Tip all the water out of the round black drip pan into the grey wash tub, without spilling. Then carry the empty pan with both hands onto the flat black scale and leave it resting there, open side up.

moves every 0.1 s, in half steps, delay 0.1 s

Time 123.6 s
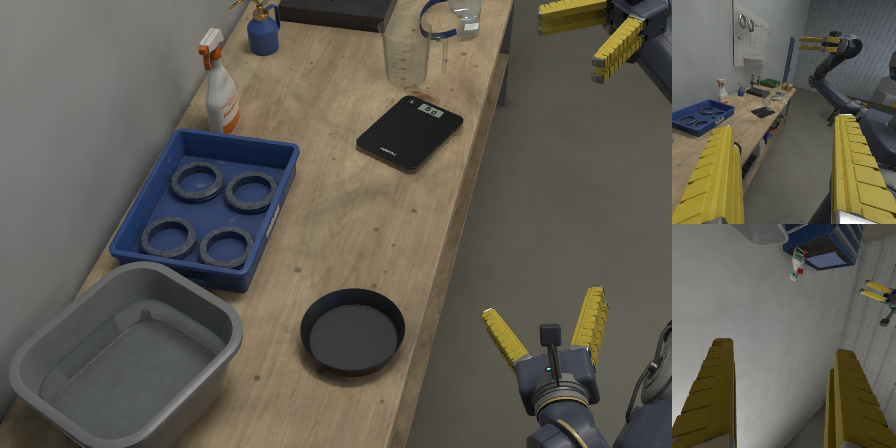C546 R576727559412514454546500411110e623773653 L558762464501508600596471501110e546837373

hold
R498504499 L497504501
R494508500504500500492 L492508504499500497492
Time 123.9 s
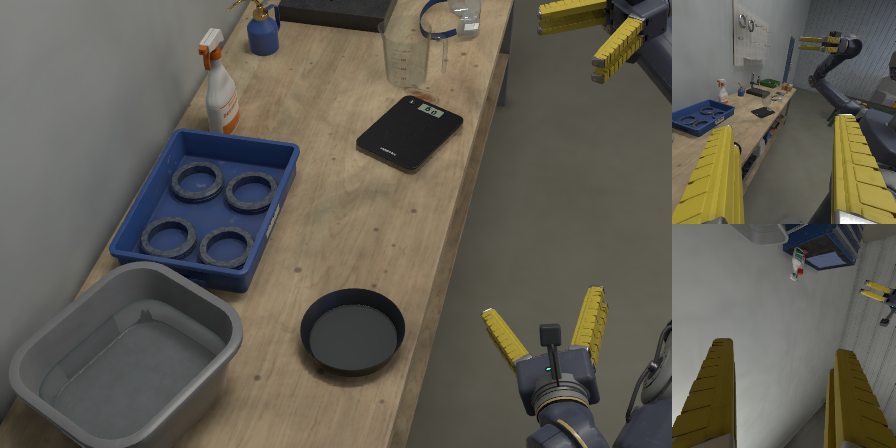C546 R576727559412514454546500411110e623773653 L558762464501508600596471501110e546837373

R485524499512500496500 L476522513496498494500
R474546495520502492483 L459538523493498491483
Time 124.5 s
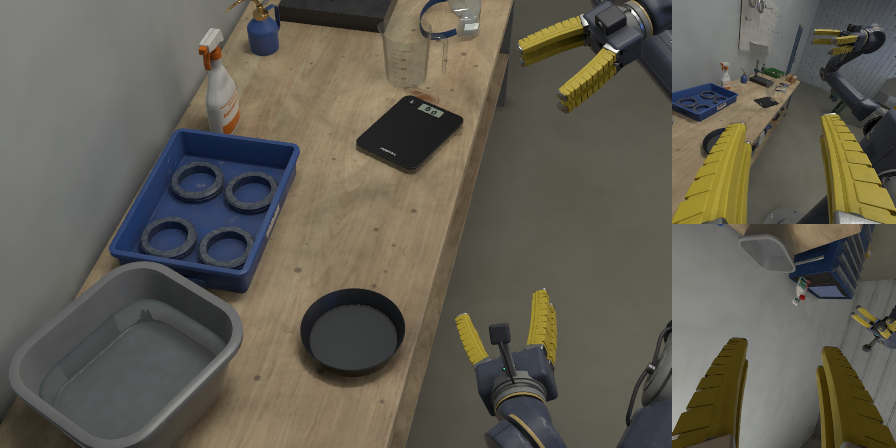C546 R567742557413531461546517413086e622772653 L545775472501516599592461505085e549842373

R448582489535502487500 L435576549487494483500
R447582487535502487488 L439578550485494482489
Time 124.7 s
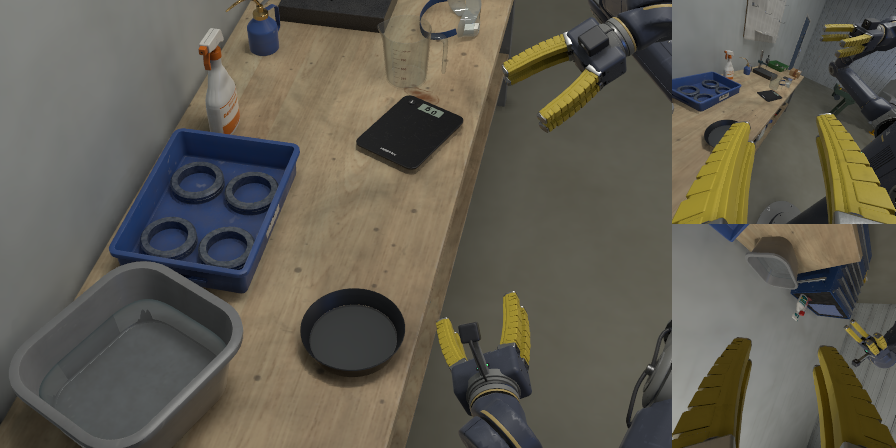C546 R561751556415539466546526415077e621770652 L538783477500520598590456509076e550843373

R448586485536502488500 L443580551485492484500
R451588484536502488489 L445580550487492484489
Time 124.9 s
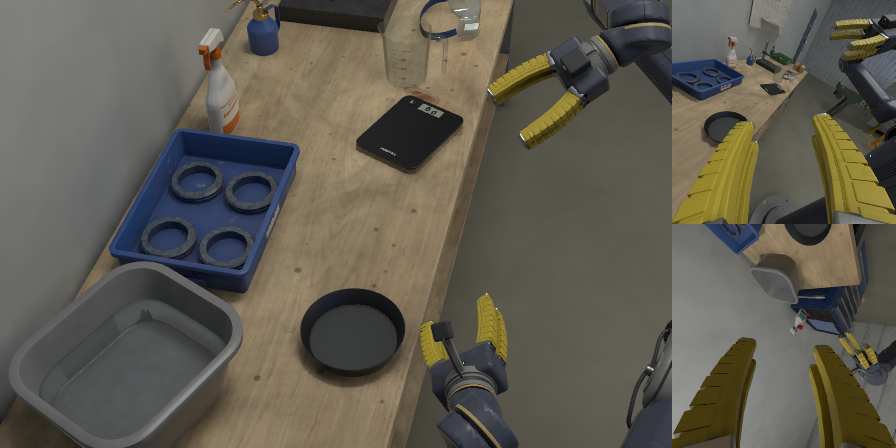C546 R556759555417547472547534419068e618769649 L532791483501525597586451512068e551842372

R453592483536502488500 L445578550487494484500
R455598483537504486489 L443578549485494484489
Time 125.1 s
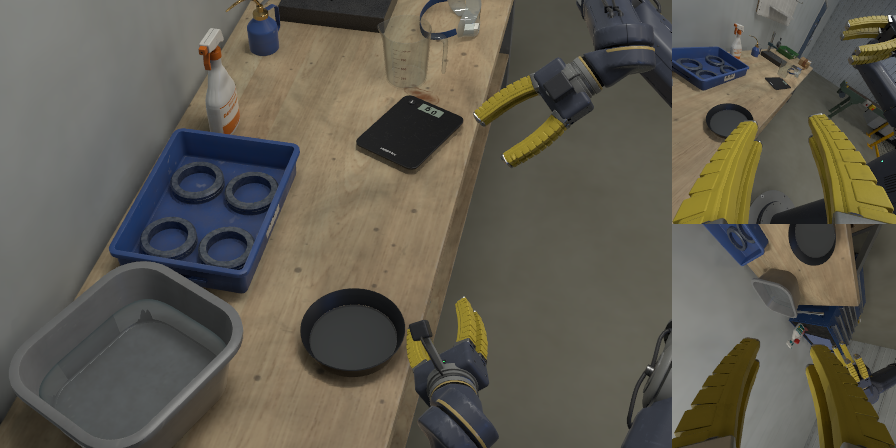C546 R551769553419554479548543423060e614766647 L527800488500530595583447516060e550841372

R459600483536504488500 L444578548485494484500
R466602481536502488489 L442576547487492484489e465494525
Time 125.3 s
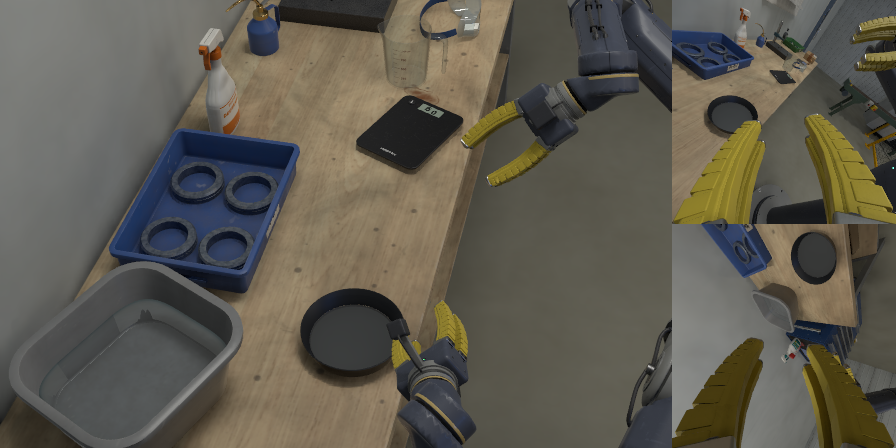C546 R546779552421560488549550429051e610764643 L521808493501535594580443521052e548838372

R472604483536502488500 L438576547487492484500
R478606483536502488489 L438576547487494484488
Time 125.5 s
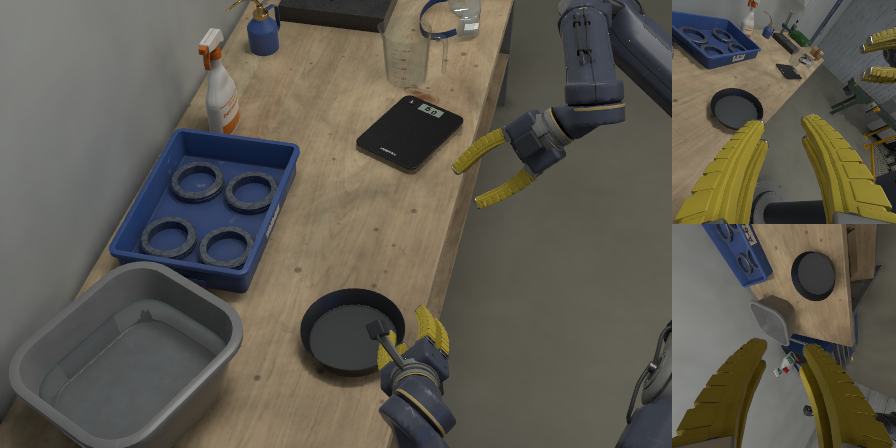C546 R542790550424565496551557436043e605762638 L515816498501539592576439525043e544837375

R481606487536502488500 L438576547485494484500
R483604487535502487488 L436576547485494484488
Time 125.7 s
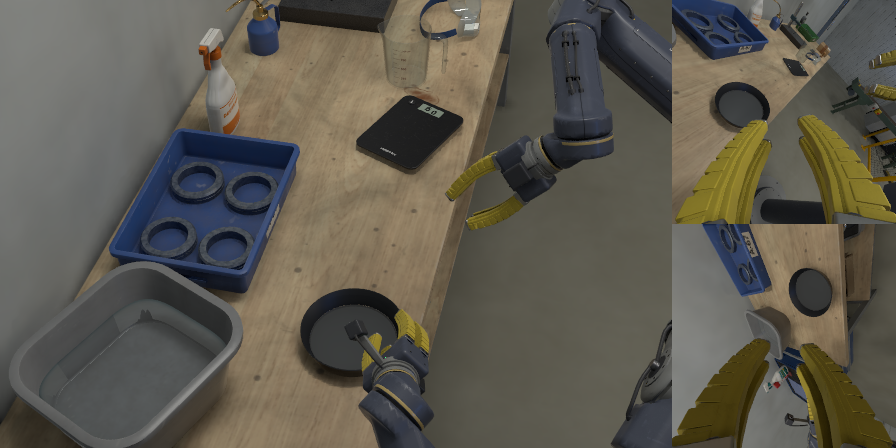C546 R540801548427568505553563443035e599760632 L509824503503543590572436529034e540839380

R481602489535502487500 L435576549487494484500
R479598488536502488493e442476410 L435576549487494484494
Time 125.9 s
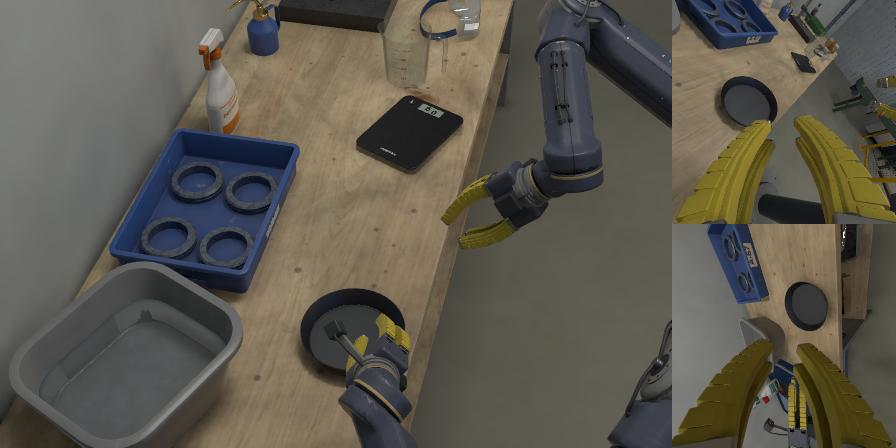C546 R538812547430570515556567451026e593758625 L502832508504548588567434533026e536841385

R473594488536502488500e445462394 L438574547485494484500
R468592488536502488500e447464384 L436574547485494484500
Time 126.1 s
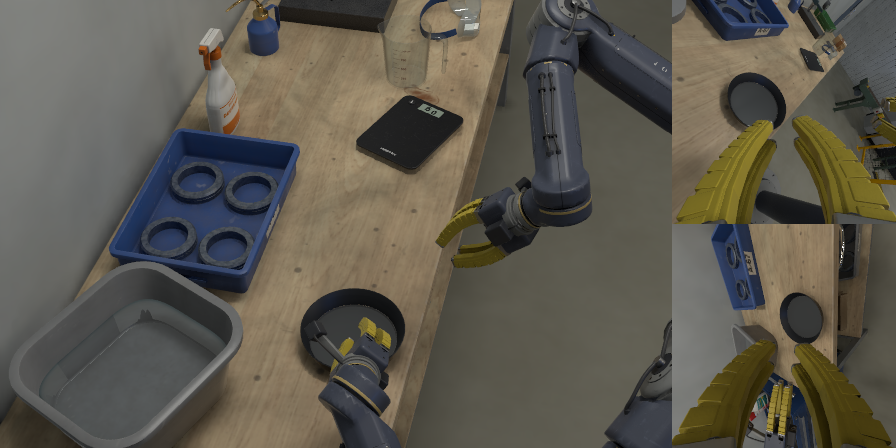C546 R536822546433570525559570460023e587757616 L496840513506552585562431537023e532844392

R464592487535502487500e448478376 L436574547487492484500
R462592486535502485500e445502377 L435574549487492484500
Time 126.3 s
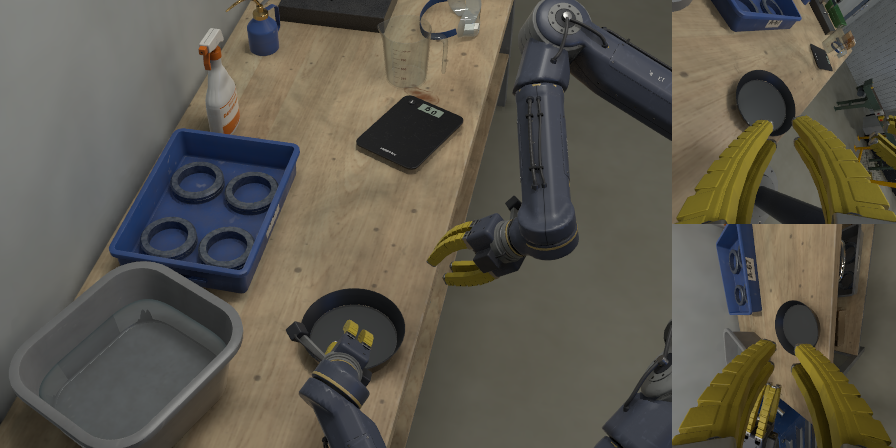C546 R532832545436569534561573469023e581753604 L489848518508556583557430542023e528846399

R464586487533502487500 L441570544487494484500
R470580489530502488500 L446564542488494487500
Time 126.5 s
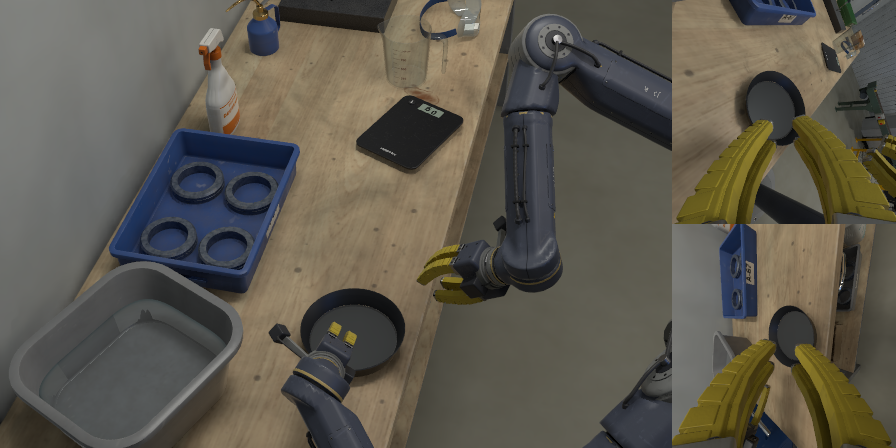C546 R528842544440567544565573478023e575752591 L483855523510559580552428546023e525848407

R477560492522502493500 L461546530491496490500
R486534491512500496500 L475526516493496495500
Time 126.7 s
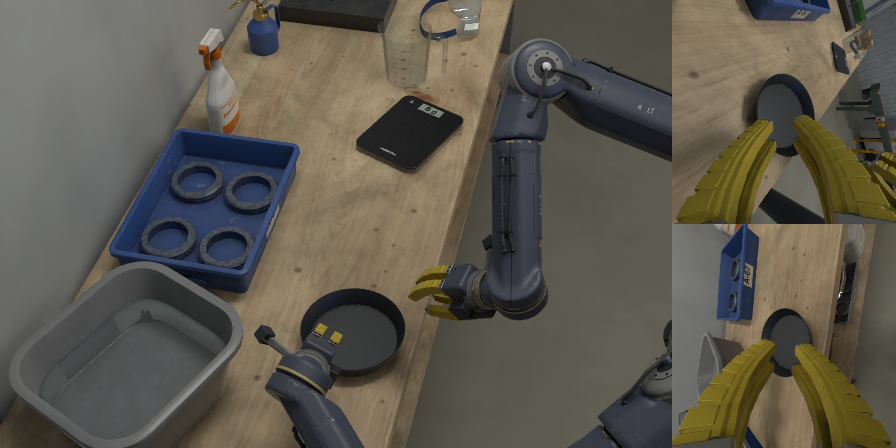C546 R525850543443564551567572485023e571756581 L478862527512561578548428550023e522849414

R495516496505500498500 L488512508
hold
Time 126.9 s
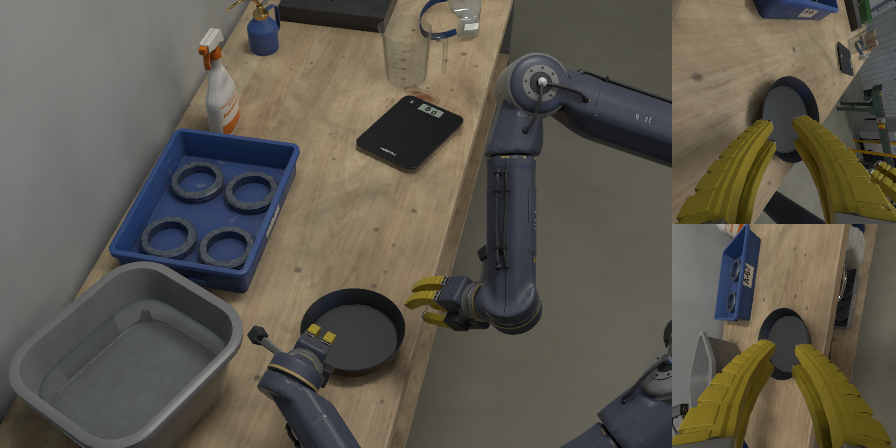C546 R524852542443563553568572487023e568759576 L476864528512562577547428551023e521849417

L500500500
hold
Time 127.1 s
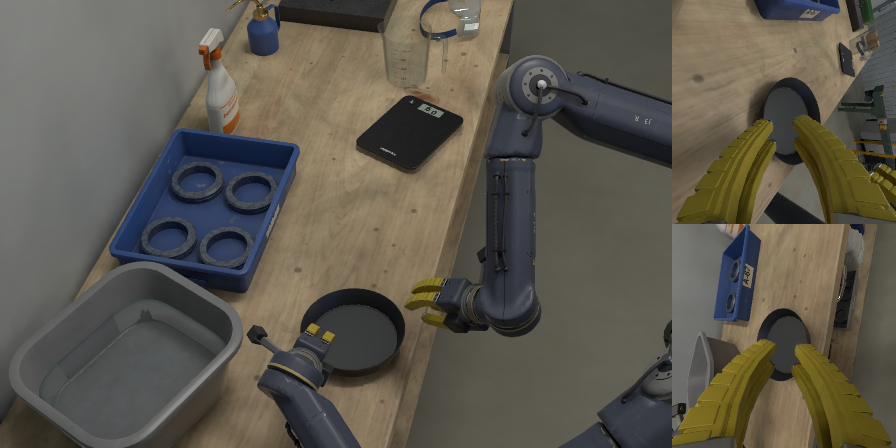C546 R524853542444563554568572488023e568760575 L476864529512563577547428552023e521849418

hold
R498504499
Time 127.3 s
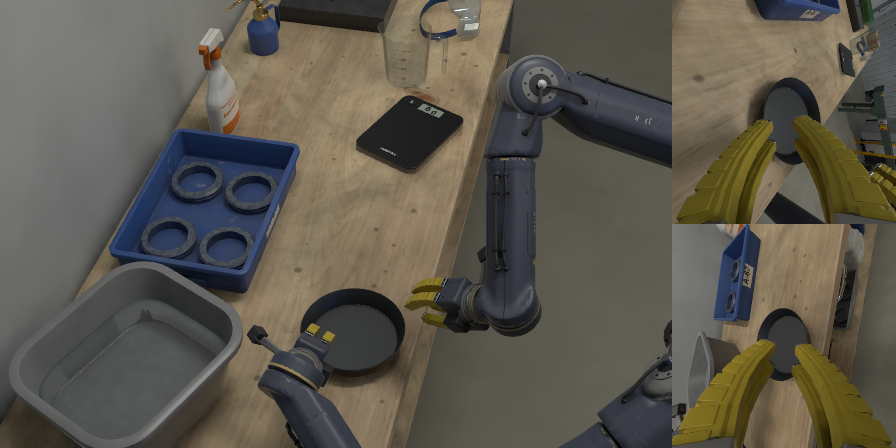C546 R524853542444563554568572487023e568760575 L476864529511563577547428552023e521849417

R496508500 L500502500
R493522502 L499510502
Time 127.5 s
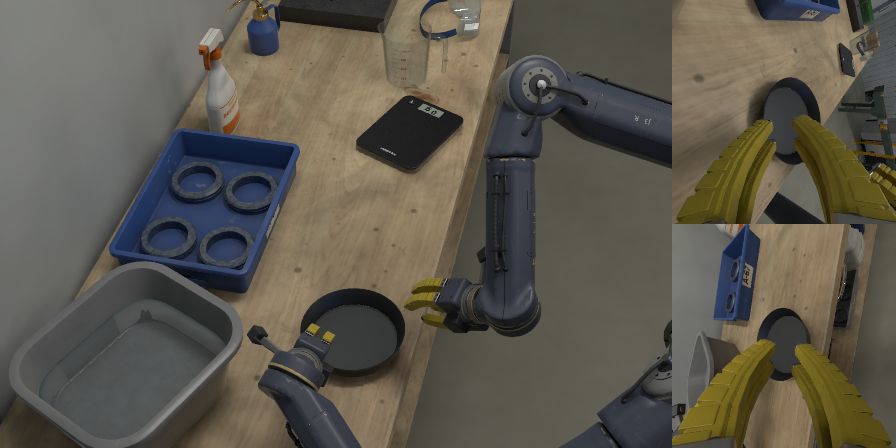C546 R523853542444563554568572487023e568760575 L476864529511563577547428552023e521849417

R488538504 L501516503
R483552505 L505522504
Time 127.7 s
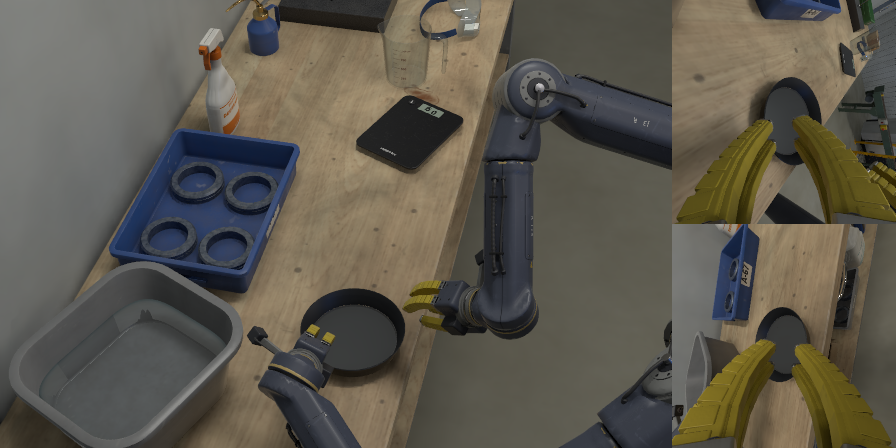C546 R523856542444563554568572487023e567761575 L476866529511563577547428552023e521849418

R481556506 L504524506
R481556506 L505526508
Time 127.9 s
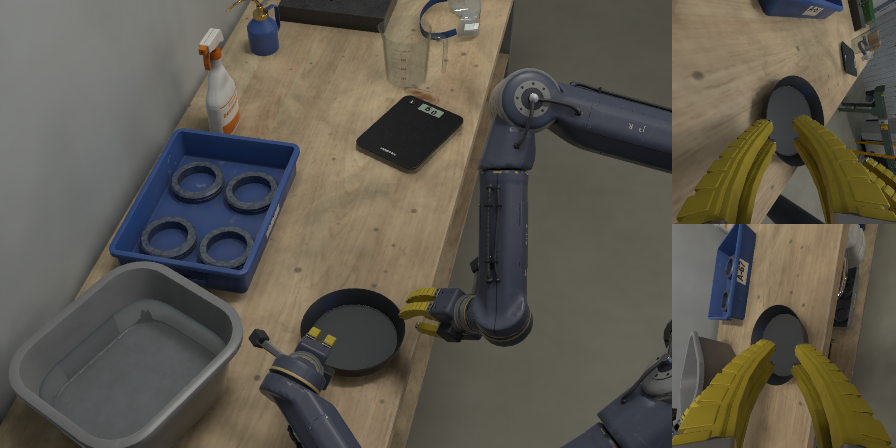C546 R521862543444563554568572487023e566765574 L476868529511563577547428552023e521850418

R480556508 L505530508
R483556506 L507536509
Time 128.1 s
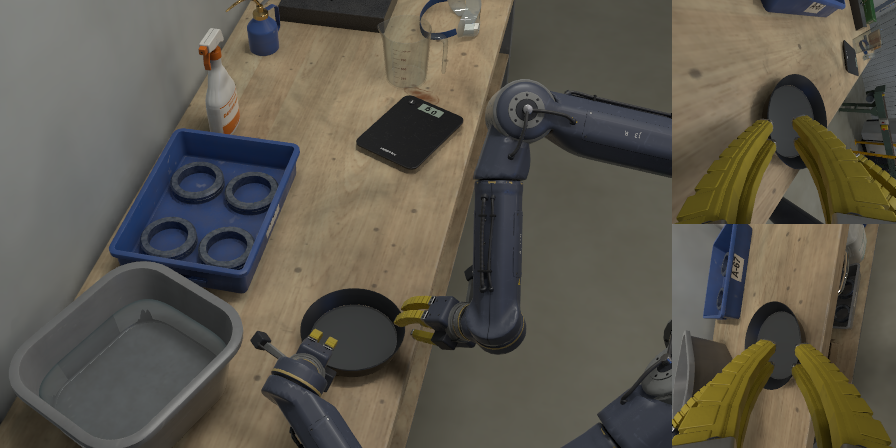C546 R518867544444563554568572487023e565770574 L477871530511563577547428552023e522851418

R483554505 L507538509
R483546506 L507536511e510524512
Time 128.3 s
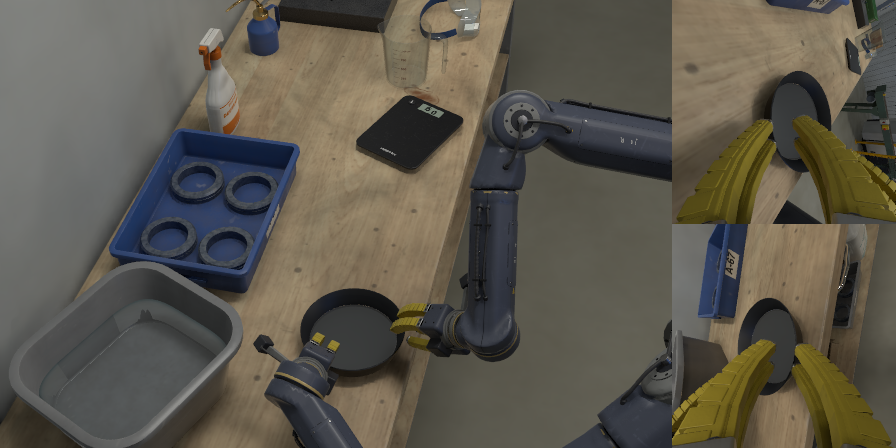C546 R517873544444563554568572487023e563775573 L478874531512563577547428552023e523853419

R485538507500498500491 L508534512500500500490
R488532504 L508530512
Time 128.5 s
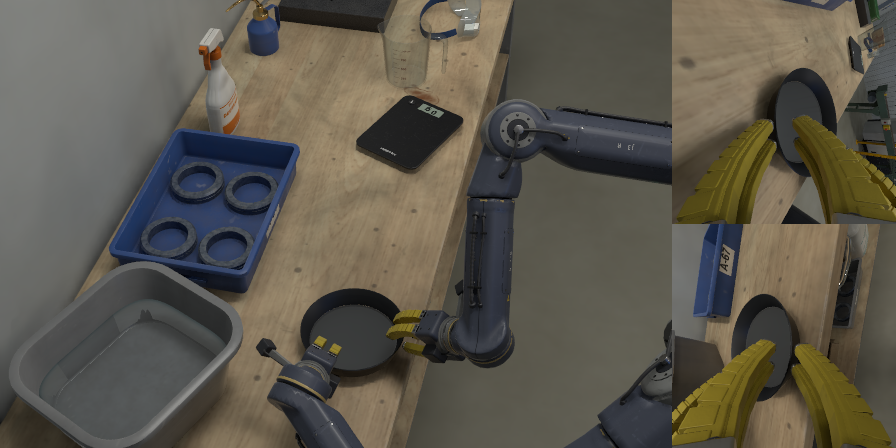C546 R515878545444563554568572487023e563780573 L478878532512563577547428552023e524855420

R490526503 L505526508
R493518502 L504520506
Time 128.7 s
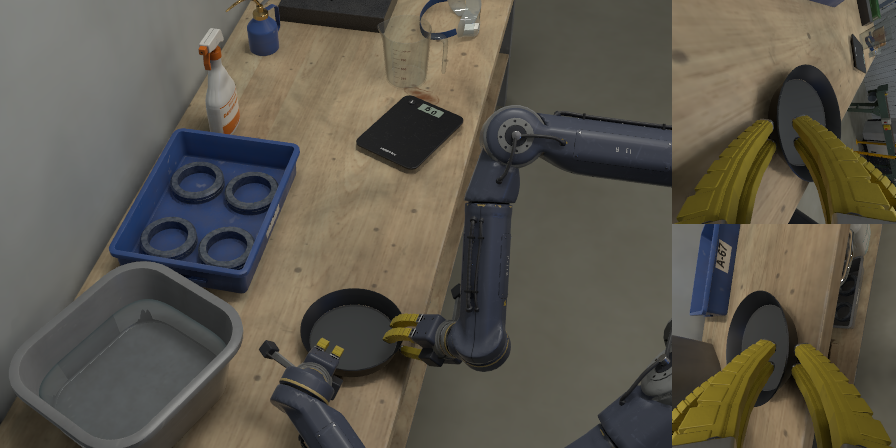C546 R514881545444563554568572488023e562783573 L479881534512563577547428552021e525857421

R495510502 L502512505
R497506501
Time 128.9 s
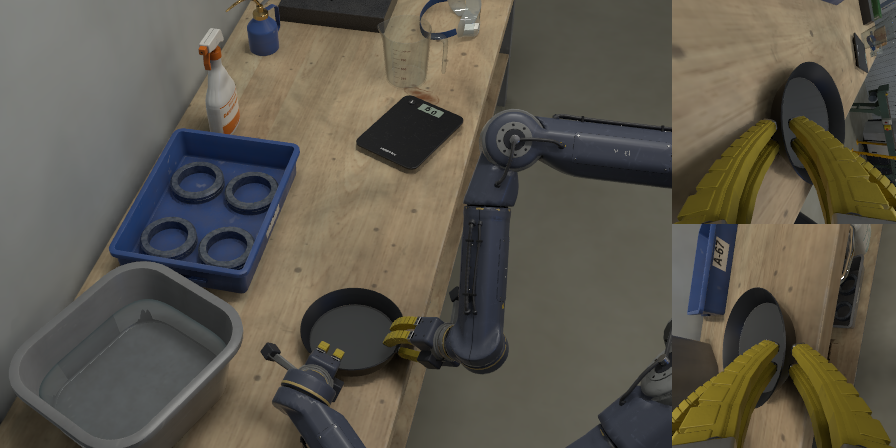C546 R513883546444563554568572488015e562785573 L480883534511563577547428552014e525859421

Re500508506
hold
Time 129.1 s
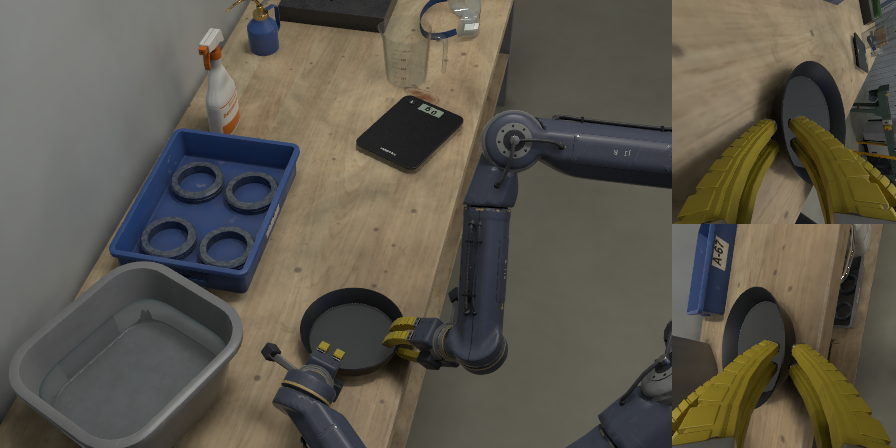C546 R513883546444563554568572488015e562785573 L480883534511563577547428552014e526859422

R500502500500500500485 L500502500500500500485
hold
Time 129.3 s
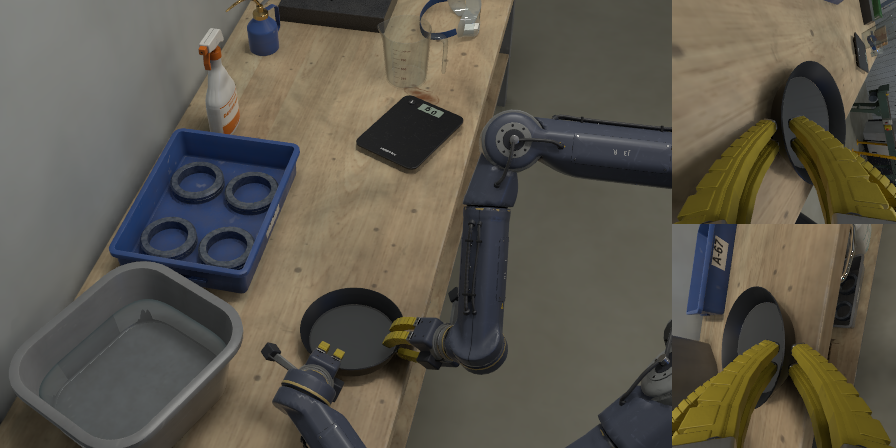C546 R513883546444563553569572488014e562786574 L480883534511563577547428552014e526859422

hold
hold
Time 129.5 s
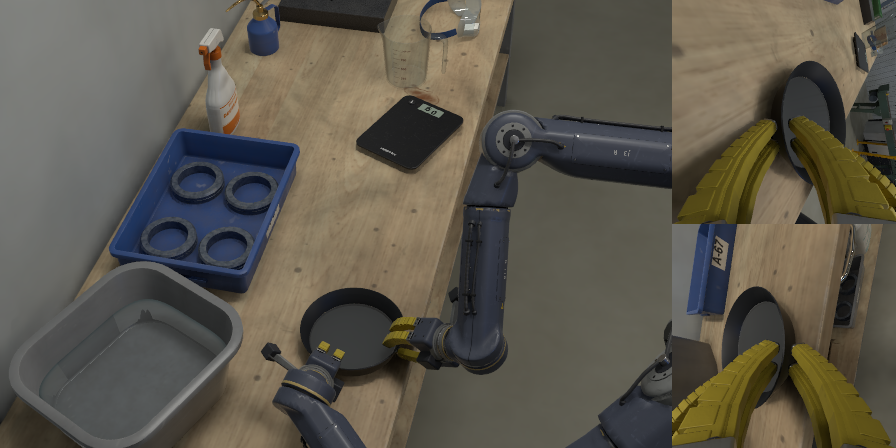C546 R513883546444563554569572488014e562786574 L480883534511563577547428552014e526859422

hold
hold
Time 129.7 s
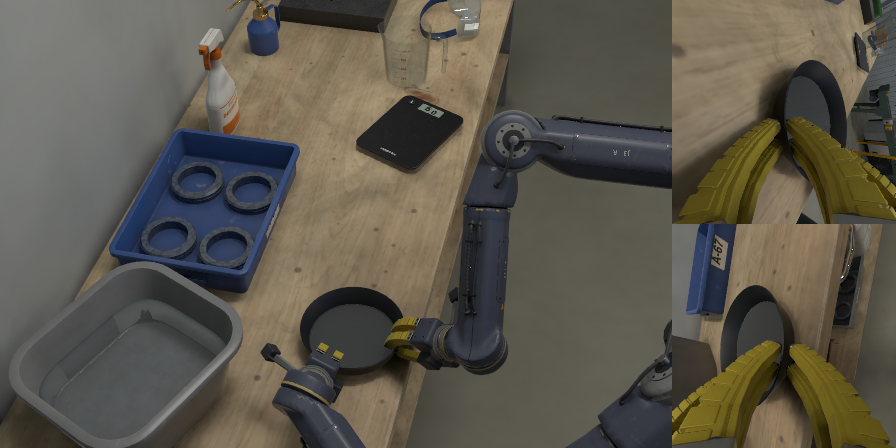C546 R513884546444563553569572488008e562786574 L479884534511563577547428552005e526859422

hold
hold
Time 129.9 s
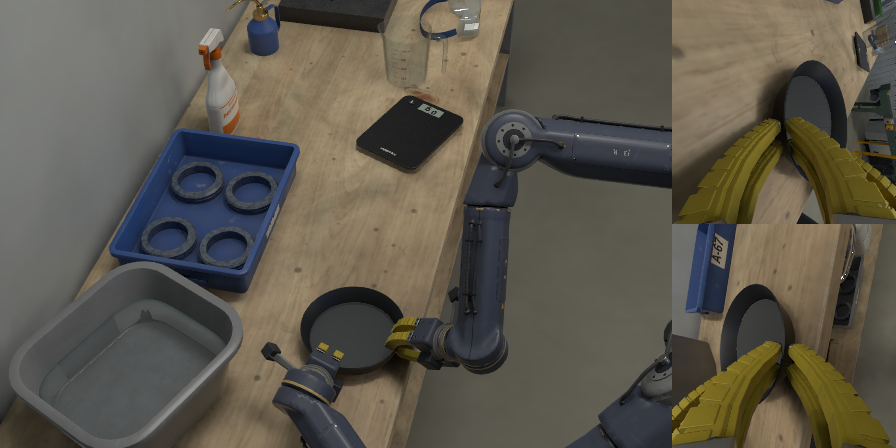C546 R513883545444563553570571489006e562786574 L479883534511563577548429552003e525859422

hold
R497500501 L502498501
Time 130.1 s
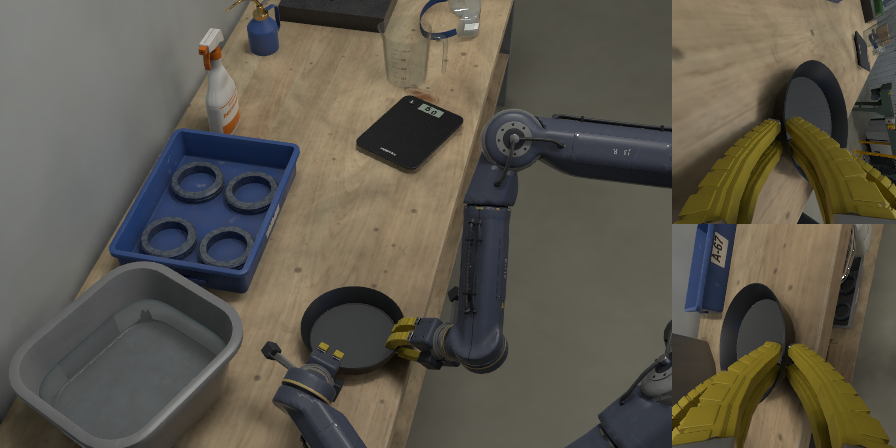C546 R513883545444564553570571489005e562786574 L479883534511564576548429552003e525858422

R497498501 L502496501
R497490501 L503490499
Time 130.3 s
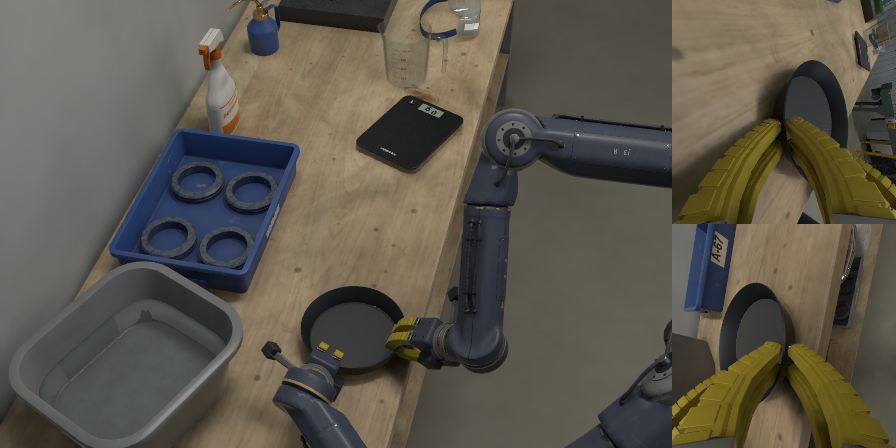C546 R513883545444564553570570490005e562785574 L479883534511564576548429552003e525858422

R497482503 L503482499
R497468503 L501470498
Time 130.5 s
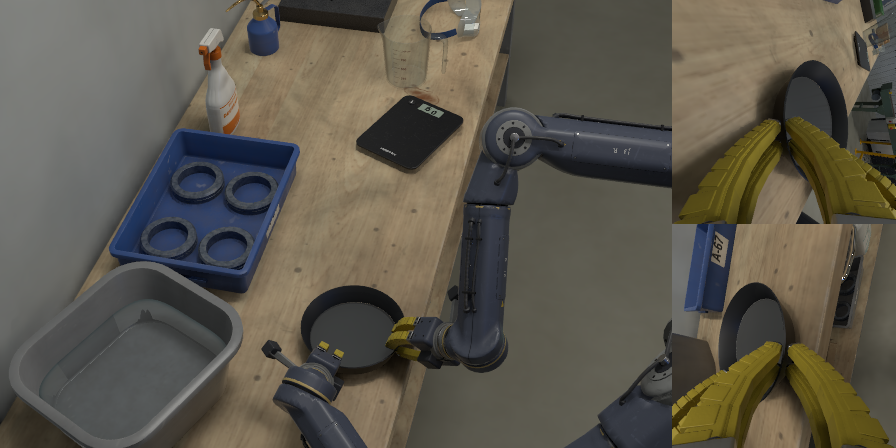C546 R513882545444564553570570490004e562785574 L479882534511564576548430552003e525858422

R496456500 L501458498
R494440500 L499442497
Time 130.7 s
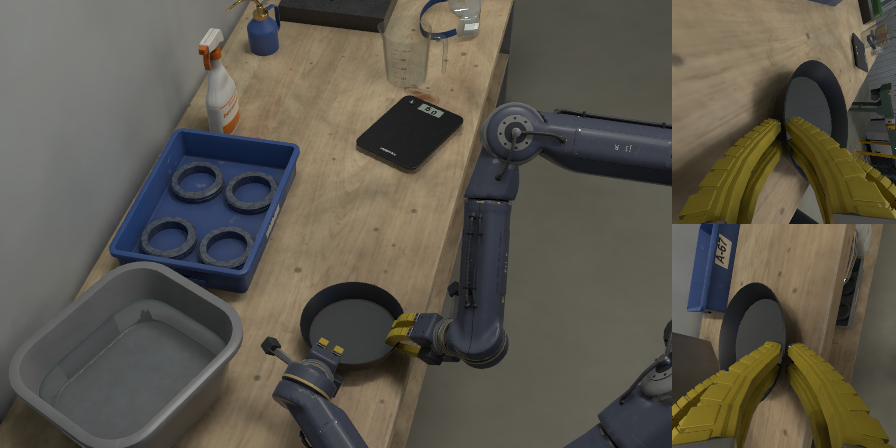C546 R513879545444564553571570490004e563783575 L479879534511564576548429552003e525857421

R492428497 L496428494
R486414497498502506500 L493414491501496496500
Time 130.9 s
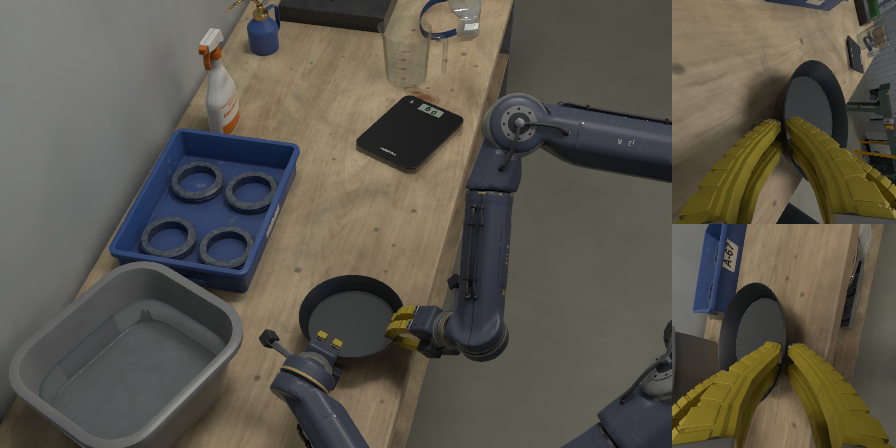C546 R513873545444564553571570490004e563778575 L479873534511564576548429552003e523855421

R482406496500498506500 L491406484501490496500
R477406498500488506500 L490408475502480494500
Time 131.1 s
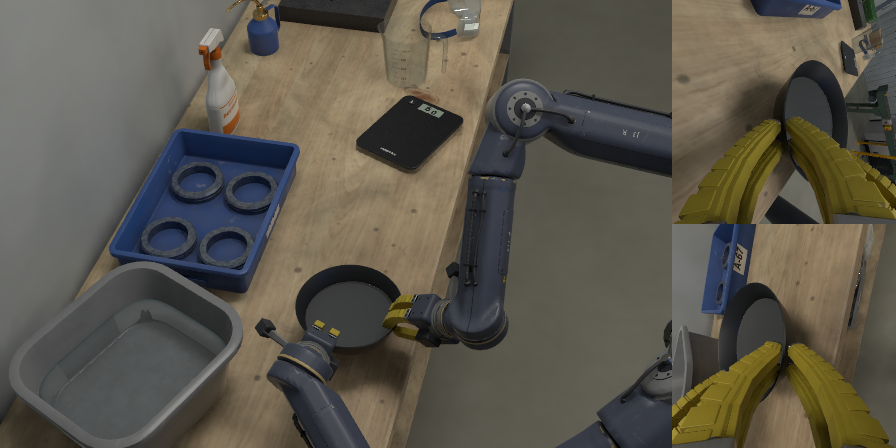C546 R511864544443564552571570490004e565772576 L478864533510564576548430553003e521851420

R473414498500478506500 L489416466502474494500e501478468
R468428501498474506500 L490430464501468496500
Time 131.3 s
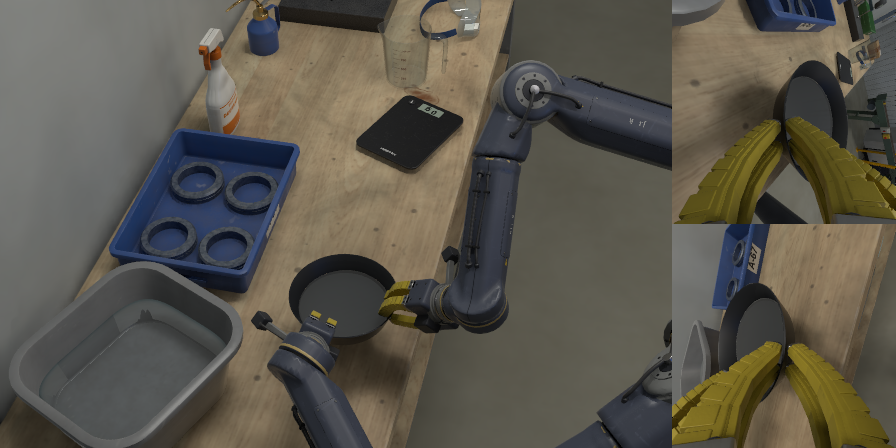C546 R510857544441564549571570494004e567765578 L477857531506564577545430555003e519846418

R468444501498474506500 L491444467503468497500
R466454500498472506500 L491456467503468497500
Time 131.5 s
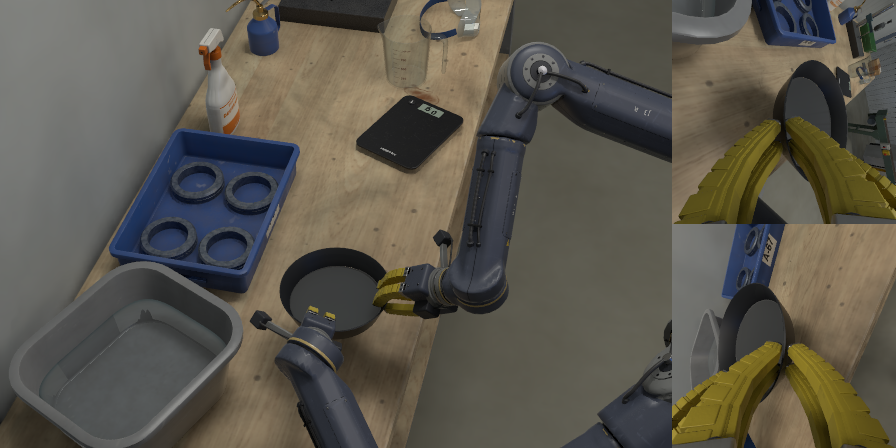C546 R506848544435564540571570503004e570759583 L475848526495564577537430561003e520845414

R462460499498472506500 L491464467504468495500
R458466497498472506500 L488468468501466496500
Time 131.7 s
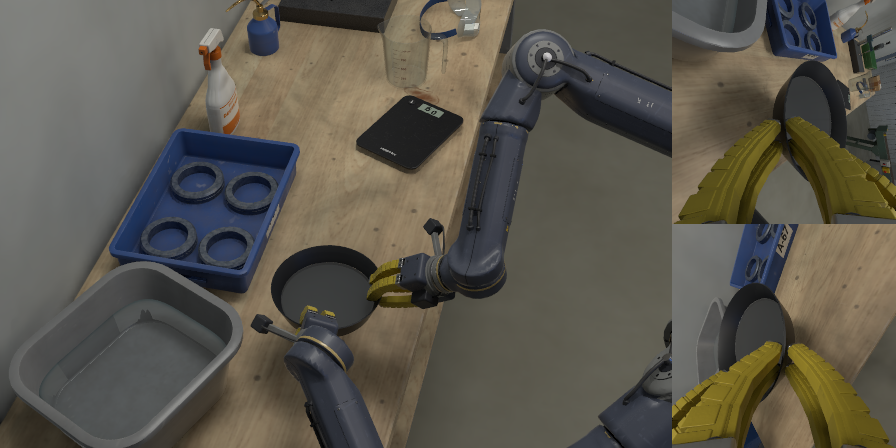C546 R503844544431564533570570511004e572757588 L474844523487563576530429564003e521843411

R455470496498472506500 L487472467503466497500
R452474493498472506500 L485476467503468497500
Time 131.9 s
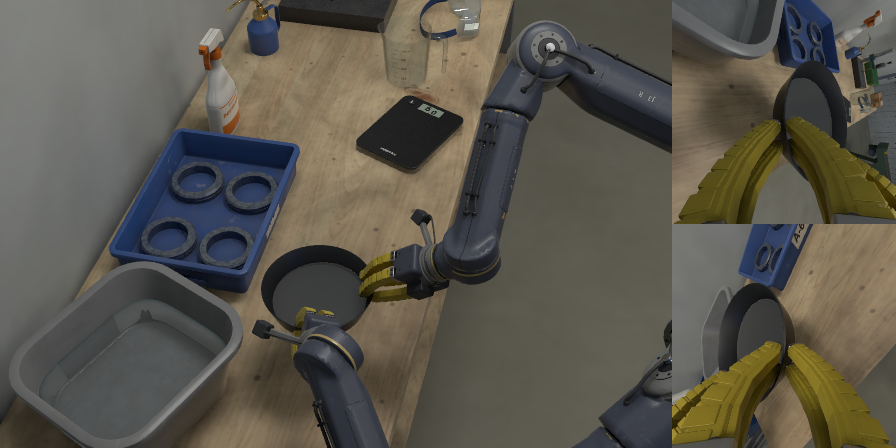C546 R499841544427564525569570519004e574756593 L473841519478564574522430567003e521842408

R448476491496472505500 L481480465503468497500
R441478487496474505500 L477482464503468497500
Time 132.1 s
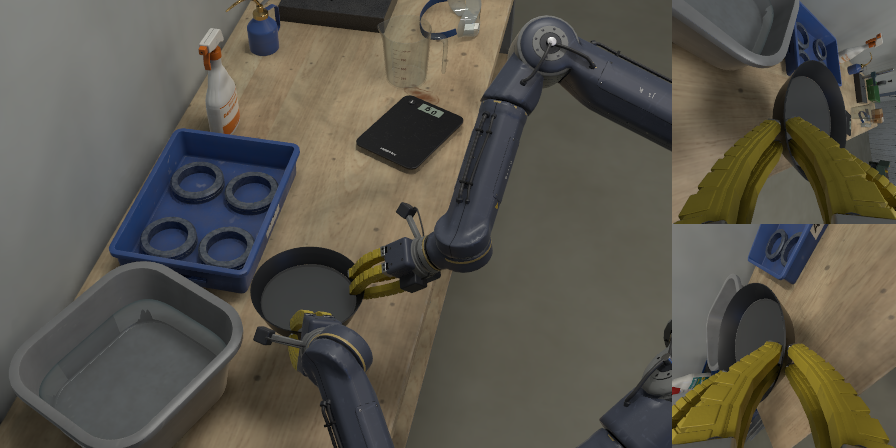C546 R494839543425564516566570527004e576757597 L471838516470563571514429569003e522841405

R436480483496474505500 L473484462503466497500
R428484476496472505500 L467486458503466497500
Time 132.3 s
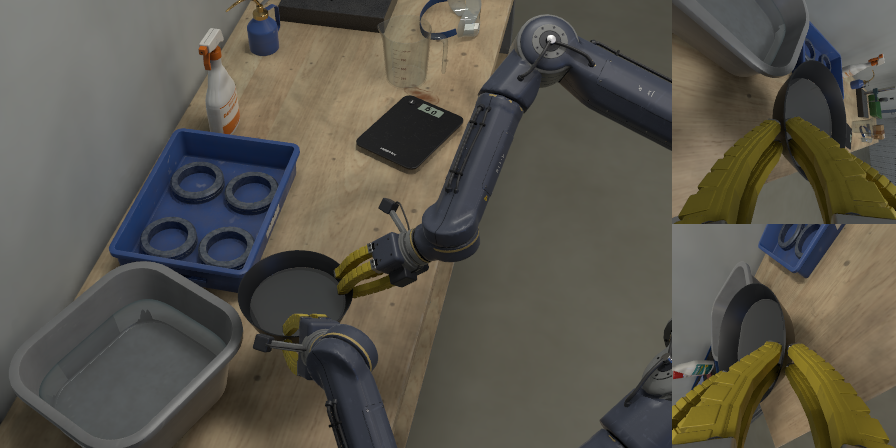C546 R488837541424564508563570534004e576758600 L468837512462563567506429570003e523840403

R421488471496472505500 L459488455503468499500
R409490462496474505500 L448492449503468499500
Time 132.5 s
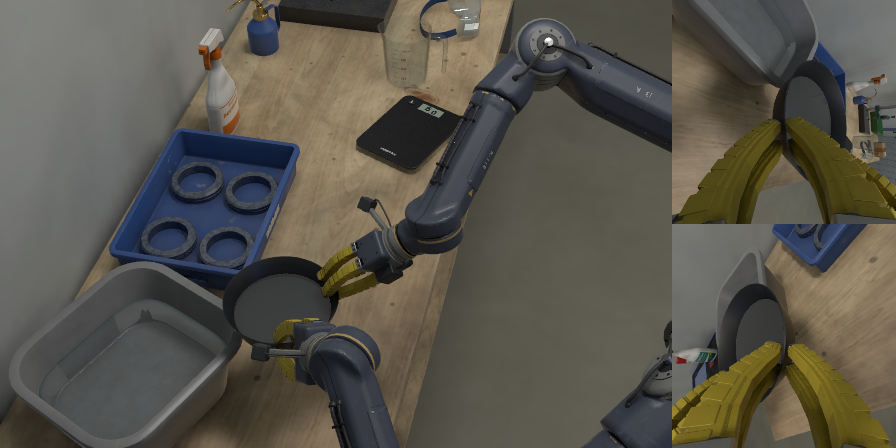C546 R481835539423564498558570542004e576761601 L464835507455563563498429570003e523839401

R404494454494476504500 L440496444503470499500
R405496450494482504500 L435500444503476499500
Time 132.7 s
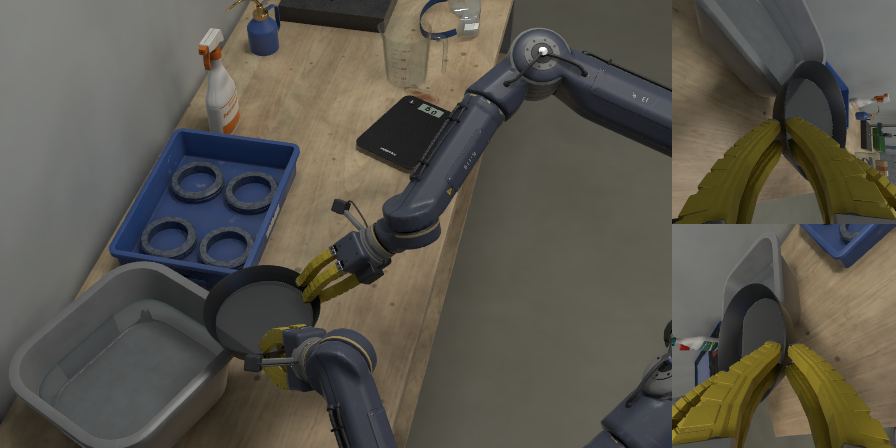C546 R471835535424564490553570548004e574764599 L458835502448564557490429570003e523837400

R412500450496488505500 L435502446503482499500
R423500450497494503500 L440504450504488500500
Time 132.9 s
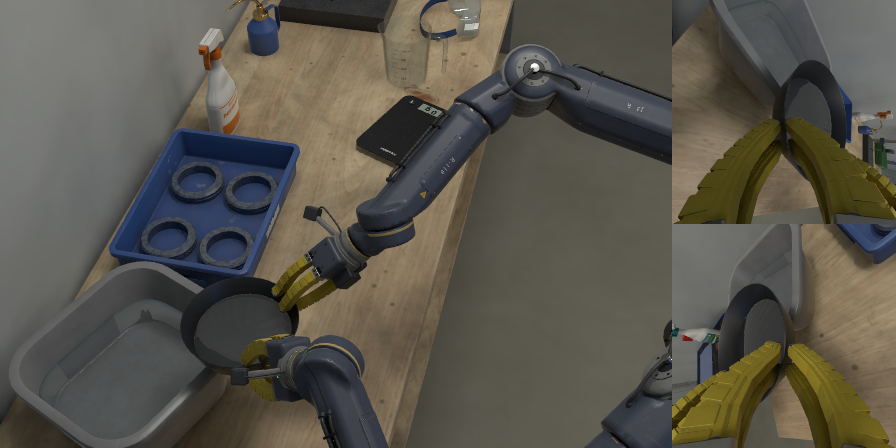C546 R461835530425564484549570551004e570769593 L451835496444564553485429569003e524836398

R433502456495498502500 L446504456504490500500
R447502463 L455504466
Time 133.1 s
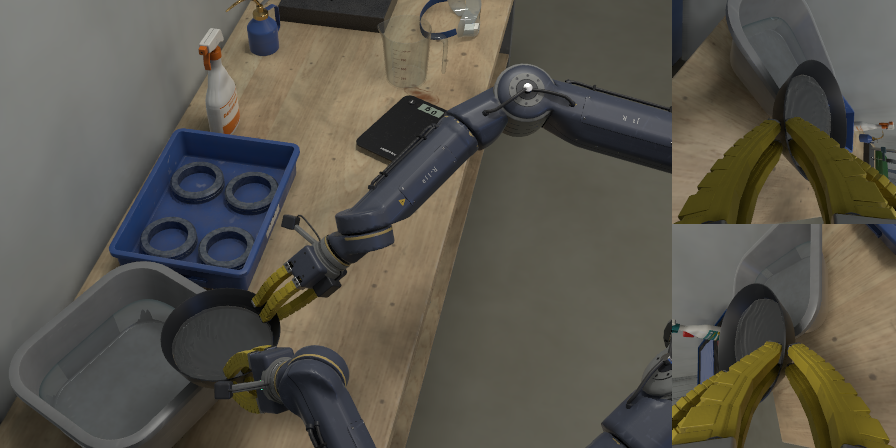C546 R454835525426564482547570553004e567773585 L445835490442564551482429568003e524835397

R459502472494502504500 L463504473
R470502478 L473504481
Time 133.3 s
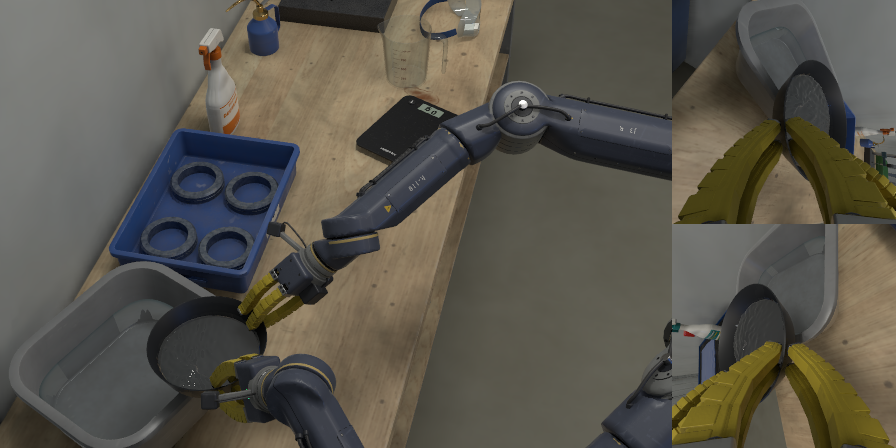C546 R450835522426564481547570554004e564777579 L442835488442564550481429568003e524835397

R480502486 L481502489
R488500493 L491500495
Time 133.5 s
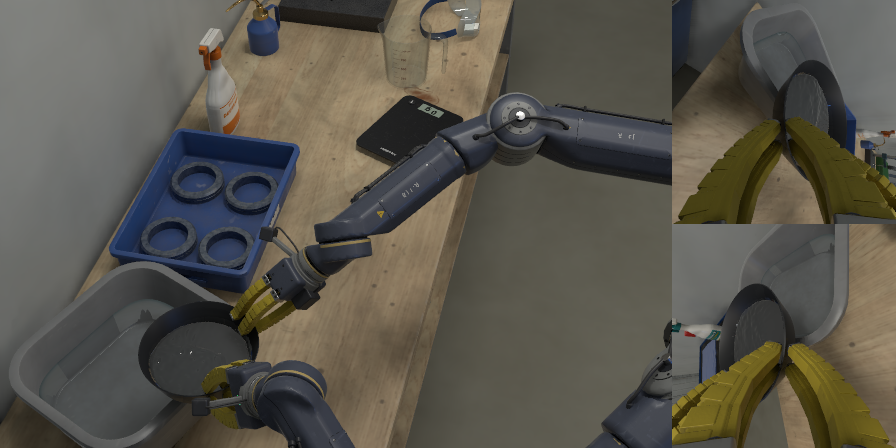C546 R446836519426564480546571554004e563780575 L438836485442564550481429568003e524835397

hold
R496498499
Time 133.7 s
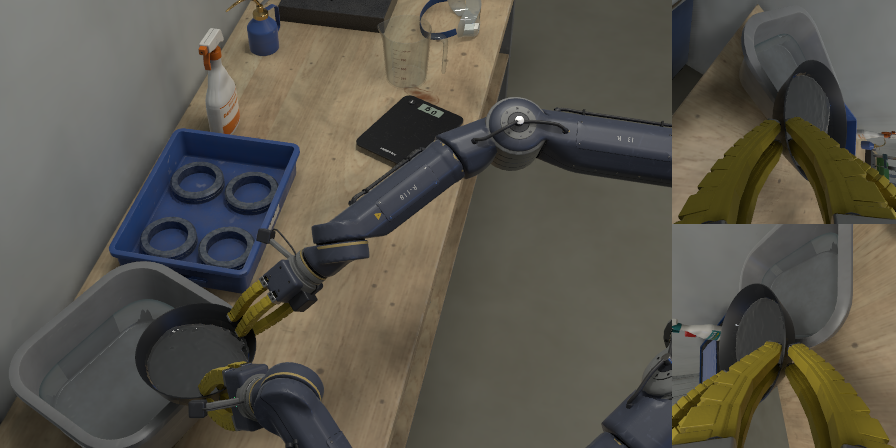C546 R445836519425564480546571554004e563781573 L437836484441564550481429568003e524835397

hold
hold
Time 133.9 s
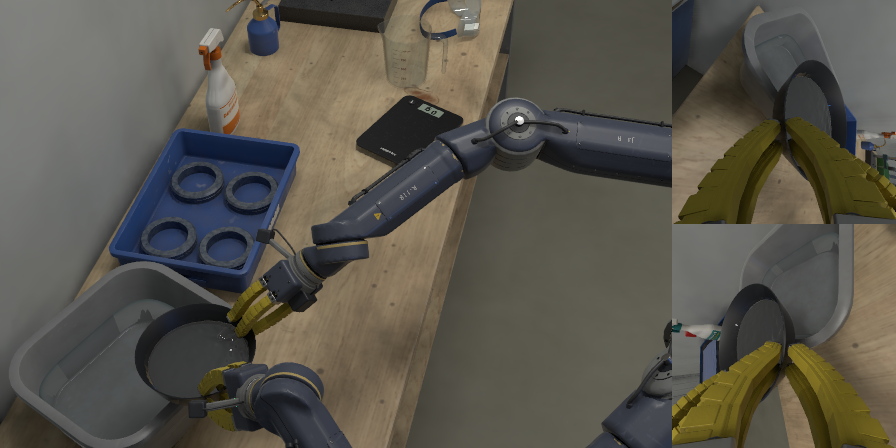C546 R445836519425564480546571554004e562781573 L437836484441564550481429568003e524835397

hold
L501500503
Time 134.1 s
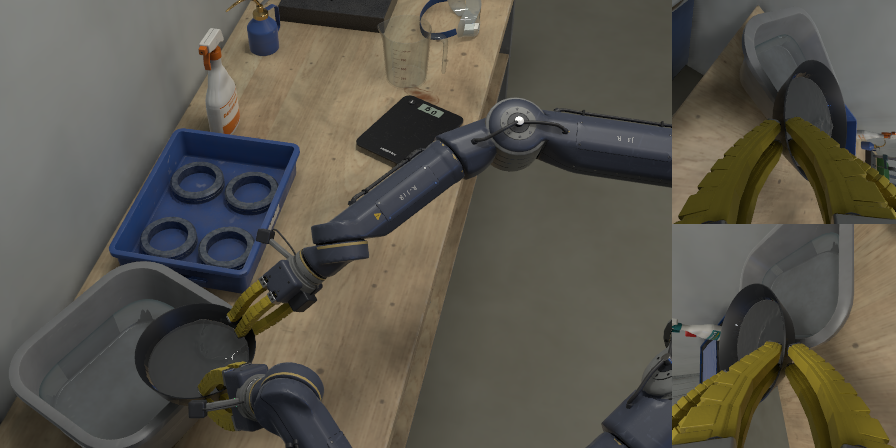C546 R445836519425564480546571554004e562781573 L437836484441564550481429568003e524835397

hold
hold
